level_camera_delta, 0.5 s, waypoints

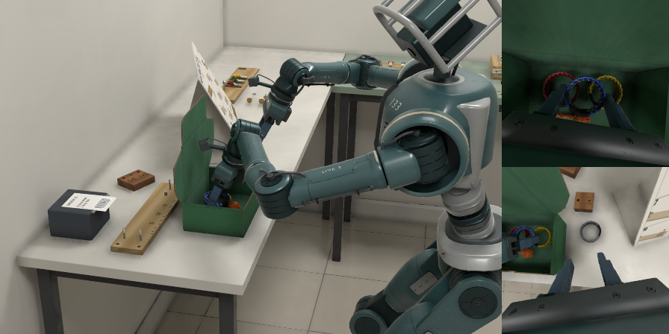R 19 802 1961, -46 89 -1, -1 0 100, 43. L -87 897 1780, -36 92 14, 36 0 93, 66. Base. Camera 1739, 0 41 91, 100 0 0

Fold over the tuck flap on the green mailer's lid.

R500500500 L502491499500500500511 B500500500
